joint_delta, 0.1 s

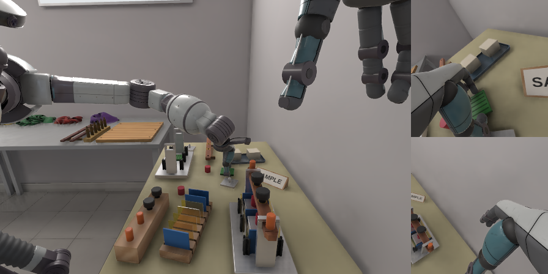R joints 23 110 19 91 105 -64 8, 679 -611 430, 0 0 -100, 100 0 0, 119, tips 21 -14 152, 30 130 154, 6 130 155. L joints 113 10 -100 74 56 -98 124, 848 -23 8, 0 0 -100, -53 -85 0, 33, tips 23 -21 137, 24 -95 139, 9 -54 93. Torso joints 408. Base. Camera 446 -784 461, 35 88 -32, 93 -37 -2

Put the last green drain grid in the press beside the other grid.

Rt500500500 L500500500501500500500499t501498498m500500500 B500500500
